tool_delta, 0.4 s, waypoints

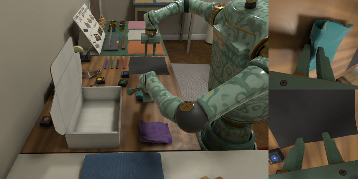R 93 536 1158, 0 100 1, 100 0 0, 35. L 61 622 840, 0 80 60, 0 -60 80, 12. Base. Camera 648, 0 57 82, 100 0 0

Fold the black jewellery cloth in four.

R500500500 L500497492511500500509 B500500500
